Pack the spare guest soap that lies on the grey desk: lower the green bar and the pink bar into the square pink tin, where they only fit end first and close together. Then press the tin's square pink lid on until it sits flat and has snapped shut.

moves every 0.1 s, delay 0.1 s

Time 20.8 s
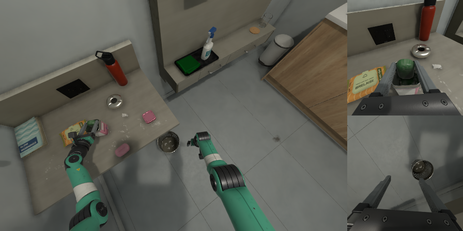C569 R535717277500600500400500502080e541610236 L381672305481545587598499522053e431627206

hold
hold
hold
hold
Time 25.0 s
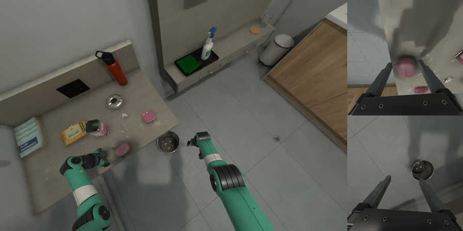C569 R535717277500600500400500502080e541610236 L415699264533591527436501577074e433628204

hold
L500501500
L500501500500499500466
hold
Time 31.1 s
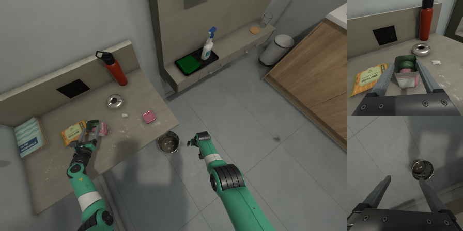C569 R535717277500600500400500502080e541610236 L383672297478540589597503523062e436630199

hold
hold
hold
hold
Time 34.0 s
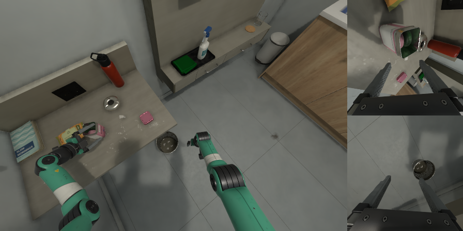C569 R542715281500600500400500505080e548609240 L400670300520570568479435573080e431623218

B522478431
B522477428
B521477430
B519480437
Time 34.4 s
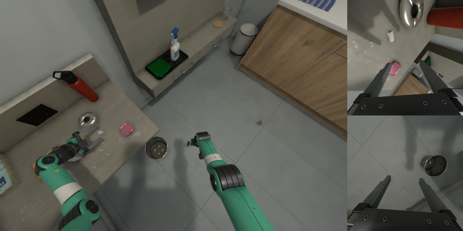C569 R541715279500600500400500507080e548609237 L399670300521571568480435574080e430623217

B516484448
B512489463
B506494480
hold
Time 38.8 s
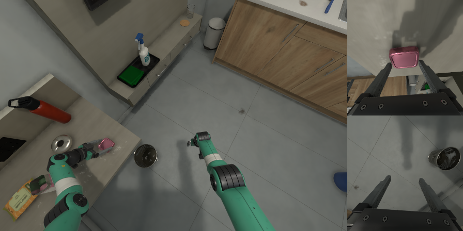C569 R535715278500600500400500502080e541609237 L394695277529585545416500554077e417618213

L451468476498481499500
L443465468497477499500
L440464462496475499500
L441462457496474499500
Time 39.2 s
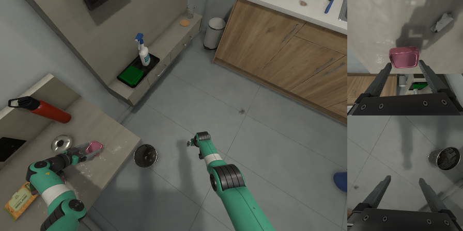C569 R535715278500600500400500502080e541609237 L380686271521585547407502538077e415619208

L444460453496474499500
L448458449497472499500
L451458448497469500500
L449466447499464501500
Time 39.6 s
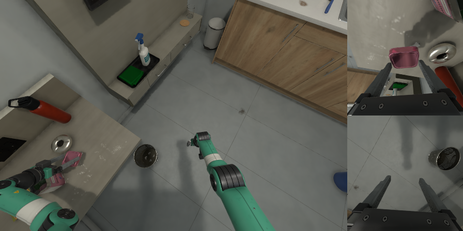C569 R535715278500600500400500502080e541609237 L359670253505587548400504503077e410619200

L446478448501461503500
L447491450503462504500
L453501454503467504500
L464507462503475504500
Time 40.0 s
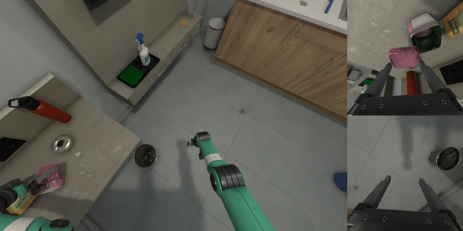C569 R535715278500600500400500502080e541609237 L341663236482587547408502461077e410619193

L474510471502482503500
L485508483501489502500
L493505492
hold
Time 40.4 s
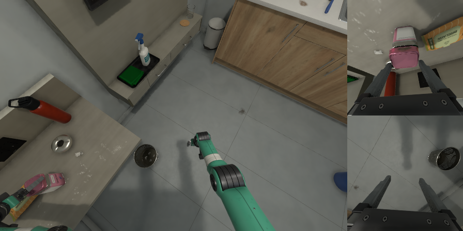C569 R535715278500600500400500502080e541609237 L333666226470585544418501443077e410620191

hold
hold
L500500500
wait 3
L502499501501500505500
L504498501501500508500
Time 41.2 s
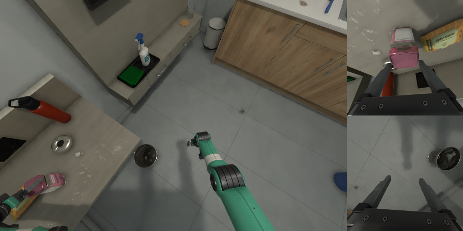C569 R535715278500600500400500502080e541609237 L332666226469584544418499442077e411620191

L504500501501500509500
L503502501501500507500
L499503501
L497502501
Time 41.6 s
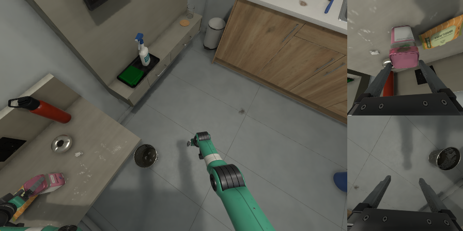C569 R535715278500600500400500502080e541609237 L333666226461581545419493442077e416623190

L496503501500500498500
L496504501499500494500
L498506500498500492500
L499505500498500493500
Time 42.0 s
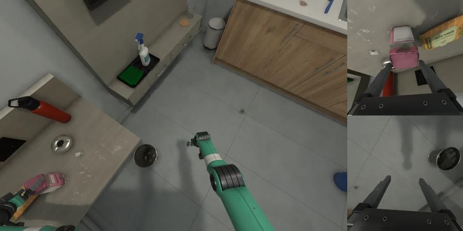C569 R535715278500600500400500502080e541609237 L332668227466583544418497442077e413621191

L501505500499500495500
L501505500
hold
hold
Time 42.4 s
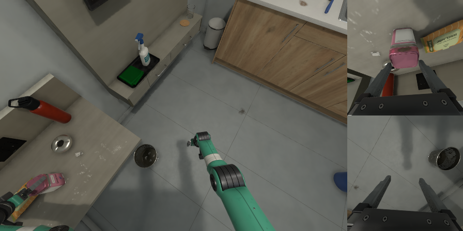C569 R535715278500600500400500502080e541609237 L332669227469585543418500442077e411620191

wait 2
L500504500
L500507500
L500509500
L500509500
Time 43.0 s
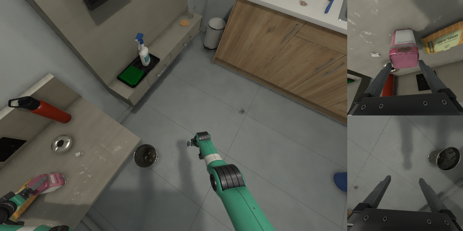C569 R535715278500600500400500502080e541609237 L332671227469585543418500443077e411620191

L501509499
L501510499
hold
hold
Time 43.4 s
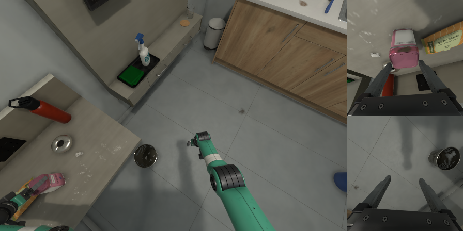C569 R535716278500600500400500502080e541609237 L332671227469584544418500443077e411620191

hold
L501505500
L501502500499500500510
L501501500
L501500500
L501495500
L501488499
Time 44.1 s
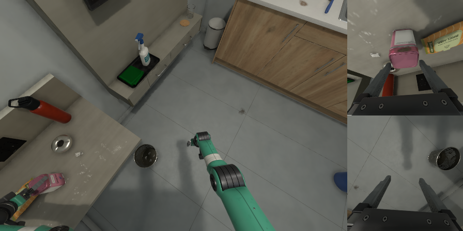C569 R535715278500600500400500502080e541609237 L332671227469584544418500443080e411620191

L502479495
L504471490
L510464483
L514460479
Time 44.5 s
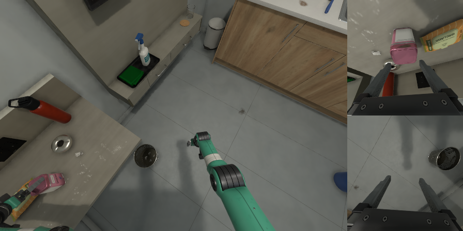C569 R535715278500600500400500502080e541609237 L333664225469585543418499443080e411621190

L515463479500500499500
L514470483
L509482489
hold
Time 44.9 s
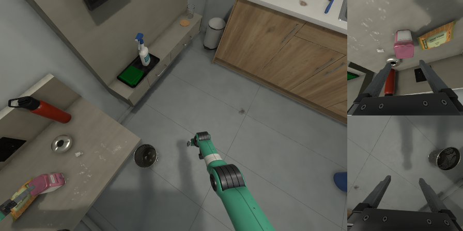C569 R535715278500600500400500502080e541609237 L338652218469585543418500442080e412621188

hold
L500499500
hold
hold
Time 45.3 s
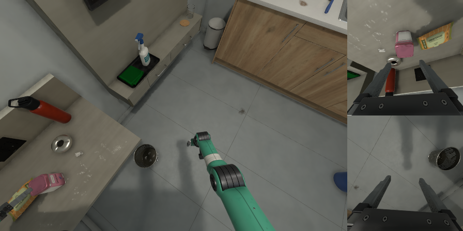C569 R535715278500600500400500502080e541609237 L339651217470585543418500443080e412621187

hold
hold
hold
hold
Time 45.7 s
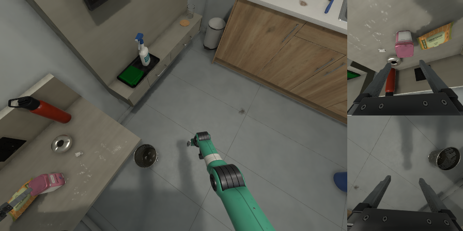C569 R535715278500600500400500502080e541609237 L339651217470585543418500443080e412621187

hold
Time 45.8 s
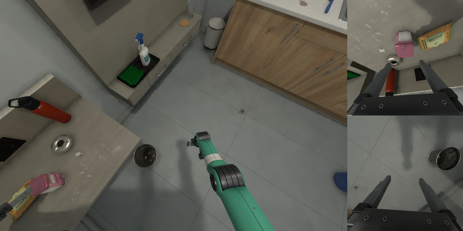C569 R535715278500600500400500502080e541609237 L339651217470585543418500443080e412621187

hold
hold
hold
hold
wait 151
done
